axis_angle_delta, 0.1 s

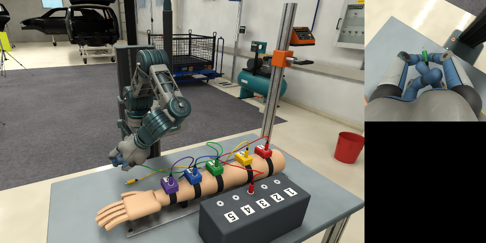R 455 -242 72, -52 -38 -76, 6 88 -48, 0, tips 0 -15 158, 20 0 159, 0 -15 129, 24 0 98. Base. Camera 1150 -339 552, -81 40 -42, 44 90 1

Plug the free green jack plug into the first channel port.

position: 1.6 1.0 5.2; rotation: 0.20 -0.85 -0.48 12.2; thumb: 0.0 1.8 -1.0; index: -1.7 0.0 -0.8; middle: 0.0 -0.3 -0.2; ring: 0.0 0.0 0.2
base: 0.0 0.0 0.0
